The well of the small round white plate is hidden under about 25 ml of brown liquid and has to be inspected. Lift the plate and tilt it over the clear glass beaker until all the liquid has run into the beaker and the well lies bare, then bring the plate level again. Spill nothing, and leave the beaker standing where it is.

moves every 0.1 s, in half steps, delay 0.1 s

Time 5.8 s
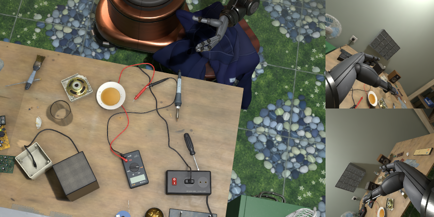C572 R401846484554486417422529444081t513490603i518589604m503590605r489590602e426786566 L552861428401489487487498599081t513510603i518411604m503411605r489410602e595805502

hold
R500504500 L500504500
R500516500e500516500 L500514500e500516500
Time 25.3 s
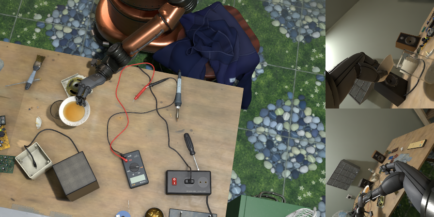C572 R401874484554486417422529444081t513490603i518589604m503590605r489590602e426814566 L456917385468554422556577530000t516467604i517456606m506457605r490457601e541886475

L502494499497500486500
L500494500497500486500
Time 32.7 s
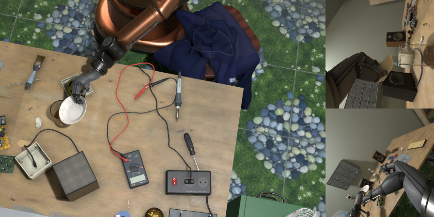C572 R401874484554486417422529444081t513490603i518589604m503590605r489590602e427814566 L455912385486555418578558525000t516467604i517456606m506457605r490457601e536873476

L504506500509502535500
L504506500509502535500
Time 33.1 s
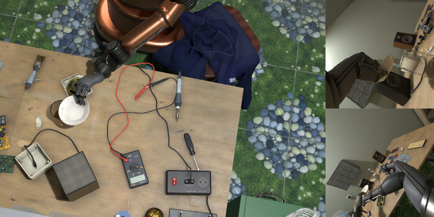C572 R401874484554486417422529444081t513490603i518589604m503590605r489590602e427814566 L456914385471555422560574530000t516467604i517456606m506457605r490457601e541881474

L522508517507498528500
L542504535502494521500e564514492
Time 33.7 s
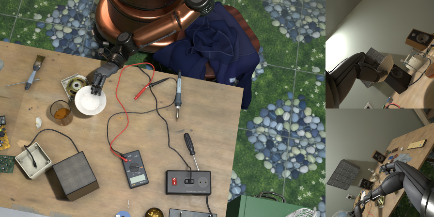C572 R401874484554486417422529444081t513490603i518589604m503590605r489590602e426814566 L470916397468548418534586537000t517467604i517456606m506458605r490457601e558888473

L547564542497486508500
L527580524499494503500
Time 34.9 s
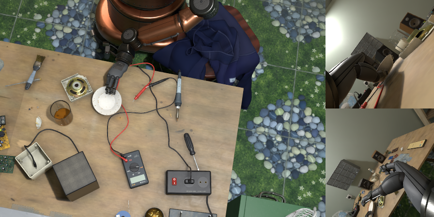C572 R401874484554486417422529444081t513490603i518589604m503590605r489590602e426814566 L479941405477562425528578556000t517467604i517456606m506458605r490457601e563900476

L500502500509500501500
L500502500507500502500
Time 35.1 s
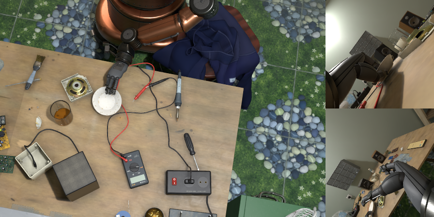C572 R401874484554486417422529444081t513490603i518589604m503590605r489590602e426814566 L479941405478565427528576559000t517467604i517456606m506458605r490457601e563900475

L502504499507500502500
L500504500507500502500
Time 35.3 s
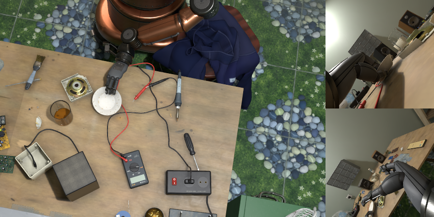C572 R401874484554486417422529444081t513490603i518589604m503590605r489590602e426814566 L478941405477566429527575561000t517467604i517456606m506457605r490457601e564899475

hold
hold
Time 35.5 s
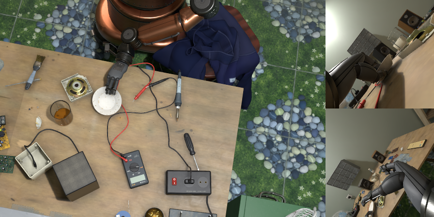C572 R401874484554486417422529444081t513490603i518589604m503590605r489590602e426814566 L478941405477567430527574562000t517467604i517456606m506457605r490457601e564899475

hold
Lt500480491i499514494m499507496r500501499
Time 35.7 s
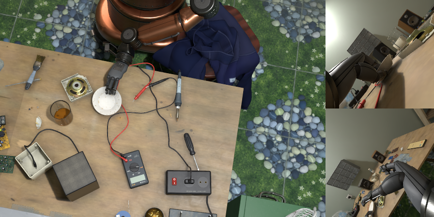C572 R401874484554486417422529444081t513490603i518589604m503590605r489590602e426814566 L478941405477567430527574562000t517467604i517456606m506457605r490457601e564899475

Lt500498500i500501500m500501500r500501500
Lt500502500i499498500m500498500r500498500
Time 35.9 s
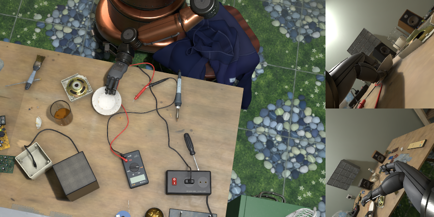C572 R401874484554486417422529444081t513490603i518589604m503590605r489590602e426814566 L479942405477568430527574562000t517468604i519456606m506457605r490456601e564899475

Lt499503499i498496500m501496500r500496500
Lt498508499i500489499m501489500r500493500
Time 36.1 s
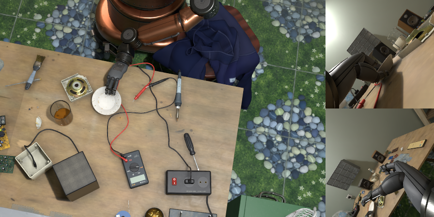C572 R401874484554486417422529444081t513490603i518589604m503590605r489590602e426814566 L478942405477568430527573562002t517471604i517455606m506456605r490455601e564899475

Lt497515500i500479499m500485500r500483501
Lt496516500i500485499m498488500r500487501
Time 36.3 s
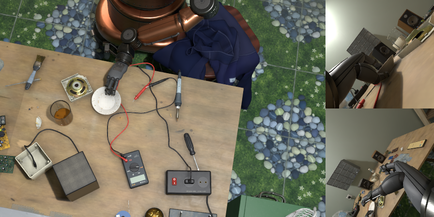C572 R401874484554486417422529444081t513490603i518589604m503590605r489590602e426814566 L478942405477568430527573562012t516474604i517450607m507450605r490451601e564899475

Lt495516500i500492499m498493500r500491500
L502504499t495515500m499497500
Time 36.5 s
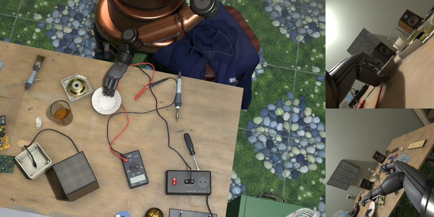C572 R401874484554486417422529444081t513490603i518589604m503590605r489590602e426814566 L478941405477568430527574562026t515479603i517439606m505441605r490440602e564899475

Lt495515501m498498500
Lt495515501
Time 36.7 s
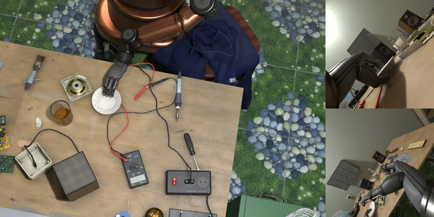C572 R401874484554486417422529444081t513490603i518589604m503590605r489590602e426814566 L478941405477568430527574562029t514480602i517439605m505440605r490439602e564898475

L503506501t495515501
L503504501t495515501
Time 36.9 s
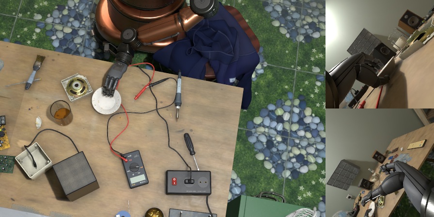C572 R401874484554486417422529444081t513490603i518589604m503590605r489590602e426814566 L478941405476568430527574562030t513481603i518438605m503439605r490439602e564898475

Lt495516501
L506500504
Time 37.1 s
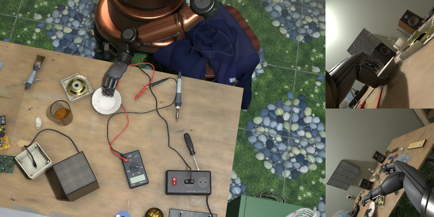C572 R401874484554486417422529444081t513490603i518589604m503590605r489590602e426814566 L478941405477568430527574562031t512483603i518438605m503439605r490439602e564898475

L510492513502500499500t496516501
L512478525504500499500
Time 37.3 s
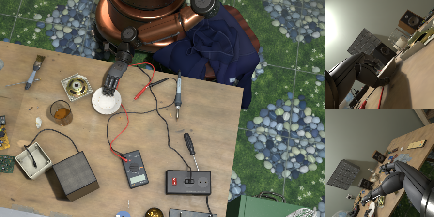C572 R401874484554486417422529444081t513490603i518589604m503590605r489590602e426814566 L479940406477568430527573562034t511485604i518438605m503439605r490439602e564898475

L513464538504500500500t499511500
L516444547506500500500t501501500e539460500
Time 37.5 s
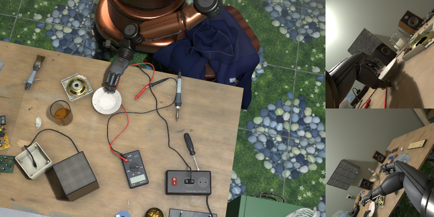C572 R401874484554486417422529444081t513490603i518589604m503590605r489590602e426814566 L480937409477569431527572564044t509495605i518438605m503439605r490439602e566896475

L521426554506500500500t503489500e541448501
L523418553507500502500t503486500e540442504
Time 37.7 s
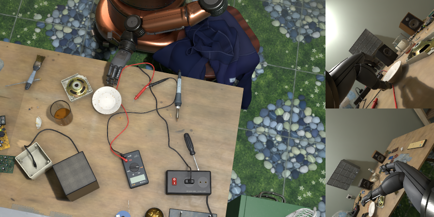C572 R401874484554486417422529444081t513490603i518589604m503590605r489590602e426814566 L482930415477571433527571565045t509496604i518438605m503439605r490439602e570891475

L519420548509500501500t503489500e534442504
L516430541
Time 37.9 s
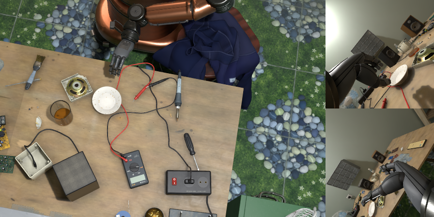C572 R401874484554486417422529444081t513490603i518589604m503590605r489590602e426814566 L484921421476572435526569567035t511486605i518438605m503439605r490439602e575885475

L512448530504500500500
L508466516
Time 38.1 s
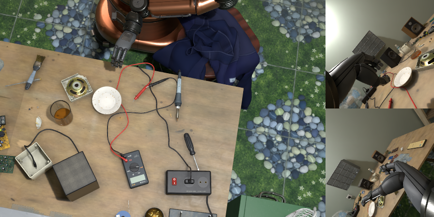C572 R401874484554486417422529444081t513490603i518589604m503590605r489590602e426814566 L486914425476573436527568568032t512483605i518438605m503439605r490439602e578879476

hold
hold
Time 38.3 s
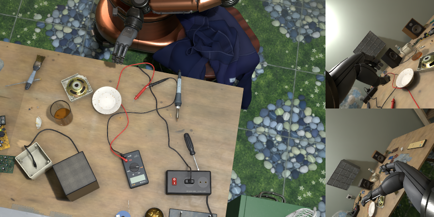C572 R401874484554486417422529444081t513490603i518589604m503590605r489590602e426814566 L487911426476574437526567569032t513483605i518438605m503439605r490439602e579876476

L500500500
hold
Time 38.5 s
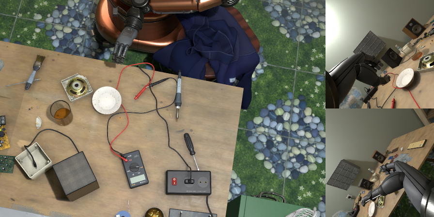C572 R401874484554486417422529444081t513490603i518589604m503590605r489590602e426814566 L487911426476574437526567569032t513483605i518438605m503439605r490439602e580875476

hold
hold
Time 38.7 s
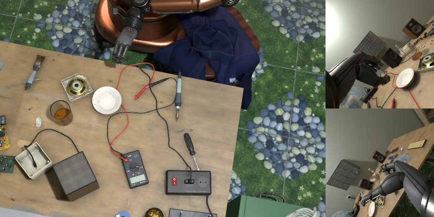C572 R401874484554486417422529444081t513490603i518589604m503590605r489590602e426814566 L487911426476574437526567569032t513483605i518438605m503439605r490439602e580875476

hold
hold
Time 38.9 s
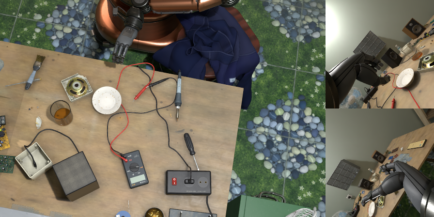C572 R401874484554486417422529444081t513490603i518589604m503590605r489590602e426814566 L487911426476574437526567569032t513483605i518438605m503439605r490439602e580875476

hold
hold
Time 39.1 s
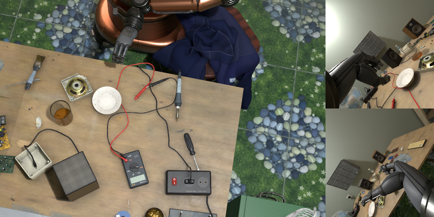C572 R401874484554486417422529444081t513490603i518589604m503590605r489590602e426814566 L487911426476574437526567569032t513483605i518438605m503439605r490439602e580875476

hold
hold
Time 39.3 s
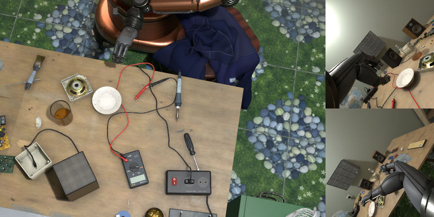C572 R401874484554486417422529444081t513490603i518589604m503590605r489590602e426814566 L487911426476574437526567569032t513483605i518438605m503439605r490439602e580875476

hold
hold
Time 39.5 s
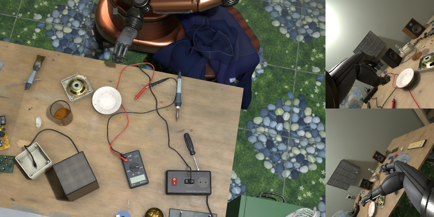C572 R401874484554486417422529444081t513490603i518589604m503590605r489590602e426814566 L487911426476574437526567569032t513483605i518438605m503439605r490439602e580875476

hold
hold
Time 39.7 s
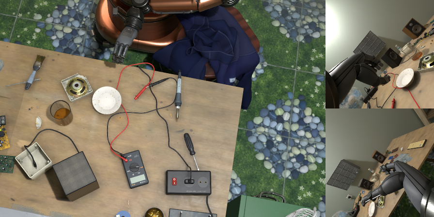C572 R401874484554486417422529444081t513490603i518589604m503590605r489590602e426814566 L487911426476574437526567569032t513483605i518438605m503439605r490439602e580875476

done
